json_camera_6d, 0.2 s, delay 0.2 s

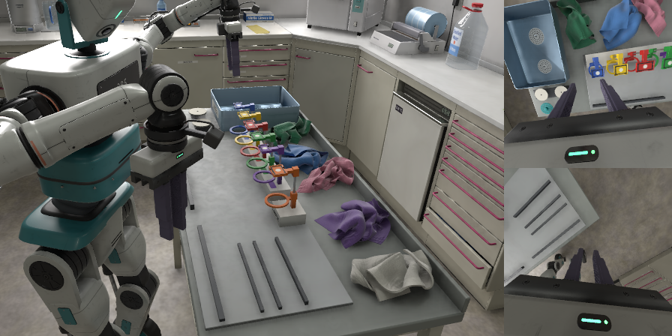R -141 106 793, -3 87 49, -51 40 -76, 24. L -62 -341 1529, 5 86 51, 25 48 -84, 60. Base. Camera 738, 3 -87 -49
{"right": {"position": [-0.141, 0.106, 0.793], "rotation": [0.861, 0.272, -0.430, -0.508, 0.404, -0.761], "gripper": 0.024}, "left": {"position": [-0.062, -0.341, 1.529], "rotation": [0.967, -0.169, 0.189, 0.248, 0.480, -0.841], "gripper": 0.060}, "base": [0.000, 0.000, 0.000]}

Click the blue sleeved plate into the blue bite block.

{"right": {"position": [-0.142, 0.106, 0.793], "rotation": [0.861, 0.272, -0.430, -0.508, 0.404, -0.761], "gripper": 0.024}, "left": {"position": [-0.069, -0.348, 1.541], "rotation": [0.968, -0.097, 0.231, 0.248, 0.482, -0.840], "gripper": 0.060}, "base": [0.000, 0.000, 0.000]}
